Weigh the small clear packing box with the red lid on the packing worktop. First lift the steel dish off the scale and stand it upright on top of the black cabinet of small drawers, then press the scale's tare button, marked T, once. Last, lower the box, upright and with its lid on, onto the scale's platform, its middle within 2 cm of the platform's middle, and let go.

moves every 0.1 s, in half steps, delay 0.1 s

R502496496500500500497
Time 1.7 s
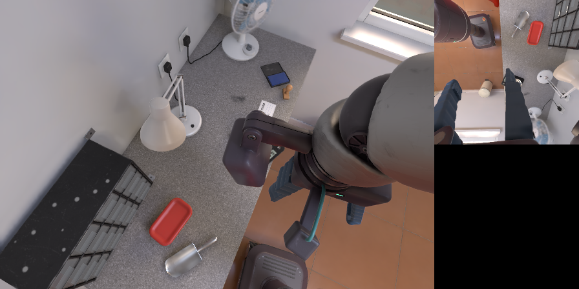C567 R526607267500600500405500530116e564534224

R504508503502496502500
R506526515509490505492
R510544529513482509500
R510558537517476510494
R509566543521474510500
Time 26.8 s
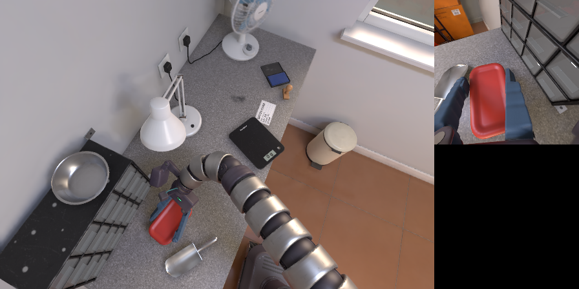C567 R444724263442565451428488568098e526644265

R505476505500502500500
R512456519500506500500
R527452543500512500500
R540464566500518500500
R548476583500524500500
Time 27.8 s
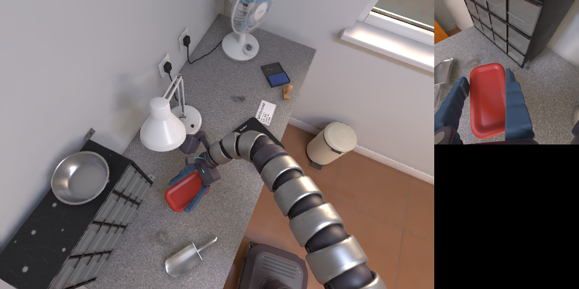C567 R461715296429565472454488588098e543633275

R551498593500530500500
R549496593502530500500
R551494593502532498500
R552490595502534498500
R549488593502536500500
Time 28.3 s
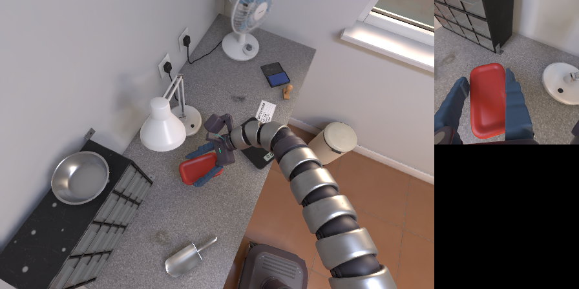C567 R475715323425565493480488597098e555634281

R547486593500538500500
R545484593500538500500e512512499
R545482589502538500500
R544482583504538500500
R547476577502536500500
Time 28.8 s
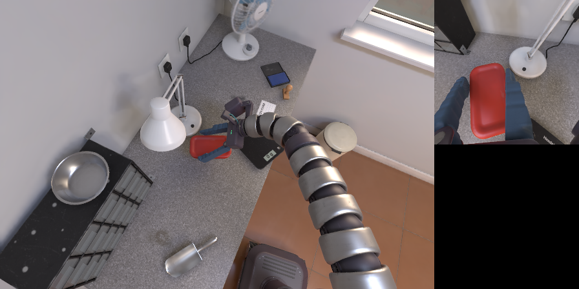C567 R488713349426565519515488598098e561636283

R554480566500536498500
R563484559500538498500
R574488546500538498500
R581486537502536498500
R591486523500536498500
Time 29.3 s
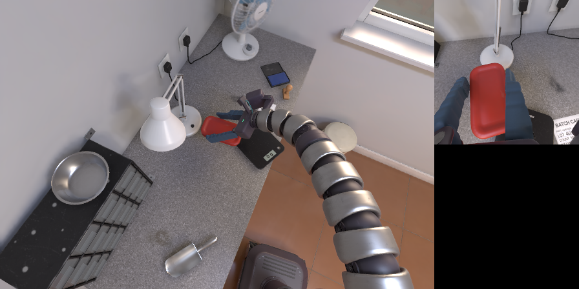C567 R505709367437565543547488587098e567629284

R602490512500536498500
R606494497498534498500e535470472
R605498489498532498500e539476469
R603504488500532498500e541482475
R593510487498528498500e540488483
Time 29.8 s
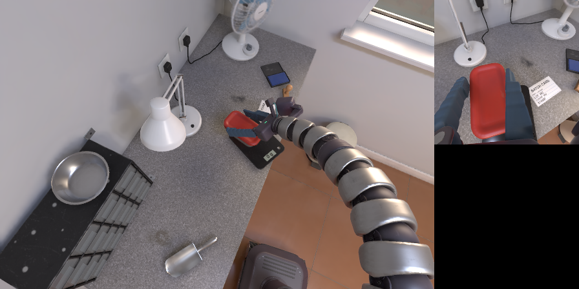C567 R534708370454564561573488568098e577621277

R577518485498522496500e531496490
R559522487498516498500e523506493
R537524492498512498500e508512499
R516520496e497514504
R503508496500502500500e497508504
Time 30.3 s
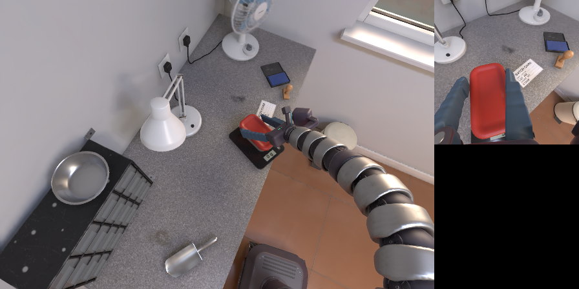C567 R551715368465565567583488555098e585622273

R502498496
hold
hold
R496506498
R492516501
R496516500
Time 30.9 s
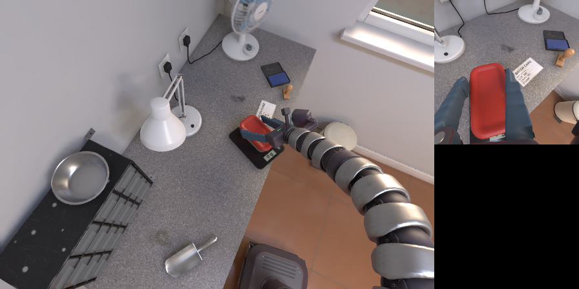C567 R550717368465565568583488554098e584624273

R502510498e492514503
R504502498e498506502
R504502498502500500500e498508500
hold
hold
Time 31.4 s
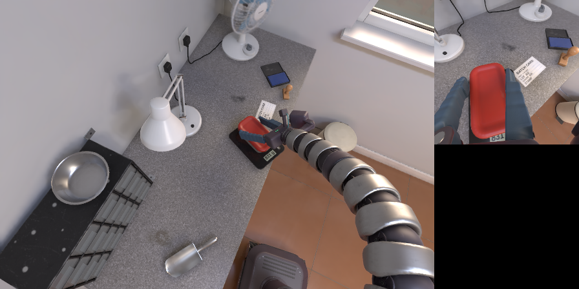C567 R549719369465565568583488554098e582626274

R502496498500500500500
hold
hold
hold
hold
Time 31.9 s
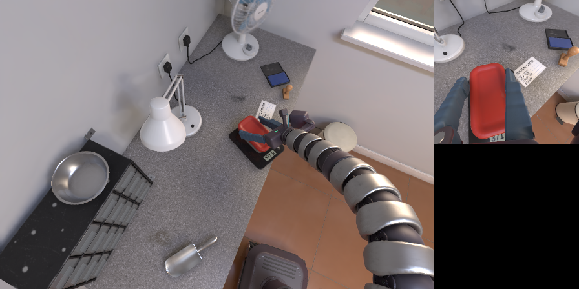C567 R549719369465565568583488554098e583626274

hold
hold
hold
R502496498500500500518
hold
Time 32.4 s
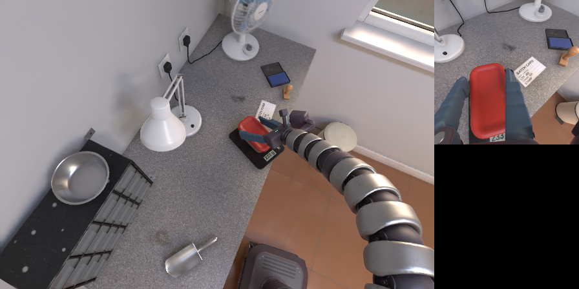C567 R549719369465565568583488554098e583626274

hold
hold
hold
R505482493502500500500
R510462485e529466492
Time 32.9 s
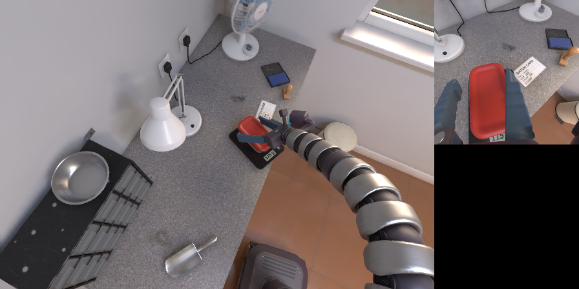C567 R549719369465565568583488554116e583626274

R521444475e555444491
R526430467e571434485
R524432465e569440484
R517450470
R512464478
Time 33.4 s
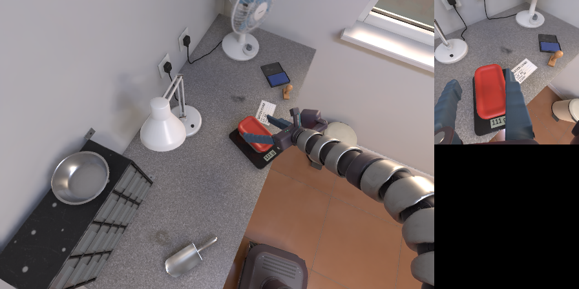C567 R555706363466564569584487553116e596614269

R514470482
R521480477
R517486478e534486498
R518486480498502502500e526482501
R514494484
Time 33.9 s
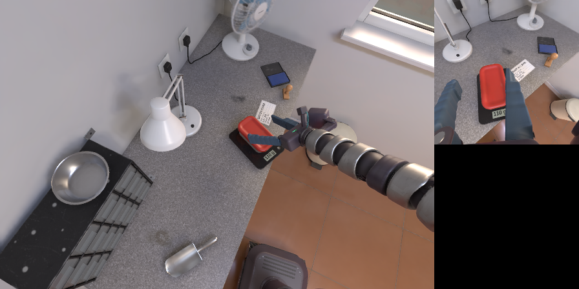C567 R557698359465564568582487555116e605608265

Re508498503
hold
hold
hold
hold
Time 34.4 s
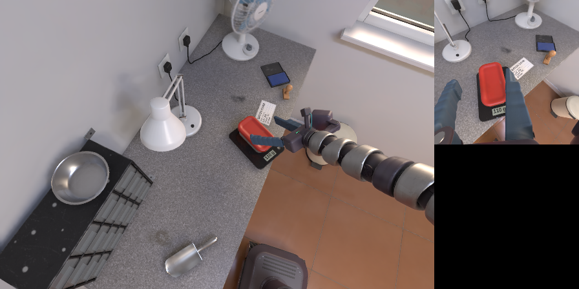C567 R560698357466565568584488553116e607607265

hold
hold
hold
hold
hold
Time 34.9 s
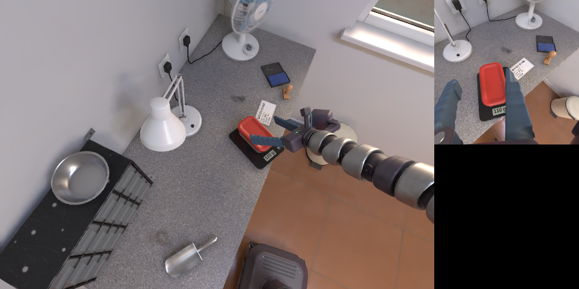C567 R559698357465565568583488554116e607607265

R502494496
hold
hold
hold
hold
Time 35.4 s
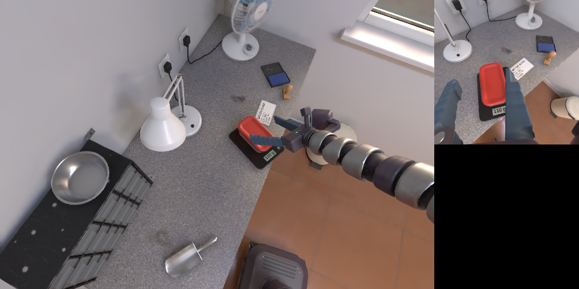C567 R559698357465565568583488554116e607607265

done
